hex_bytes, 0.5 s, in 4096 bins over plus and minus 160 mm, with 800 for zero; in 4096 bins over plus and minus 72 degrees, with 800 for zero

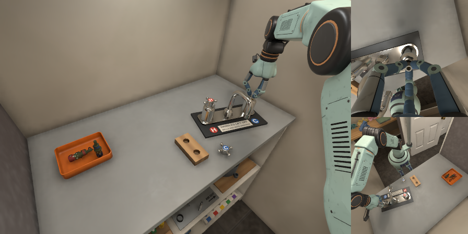R 351 380 625, 0 100 0, 89 0 -45, 8, tips 0 -14 146, 10 5 146, -11 5 145. Base. Camera 490, 3 64 77, 100 -5 0

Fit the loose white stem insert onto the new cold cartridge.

7FF7F9894800800800FFF8008008008008008007F480280F800800800
